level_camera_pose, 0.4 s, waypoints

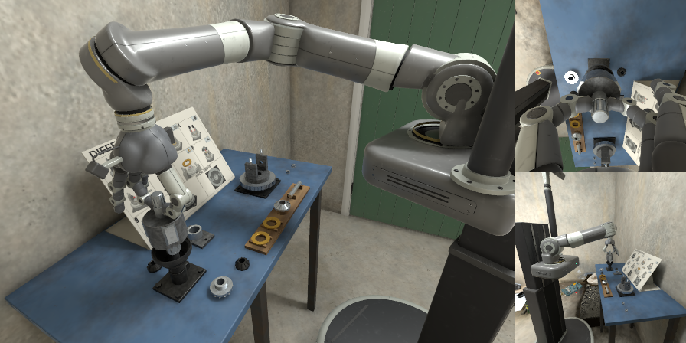R -213 316 451, -2 100 2, -86 -3 52, 18, tips 0 -23 158, 30 95 176, 0 19 161, -30 95 176. Base. Camera 520, -3 47 88, 100 7 0
R447579363498600502414497552018t500500500i500500500m500500500r500500500 B500500500

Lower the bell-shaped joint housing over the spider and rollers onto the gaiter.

R447583363498600502415497552003t500523485m500462469
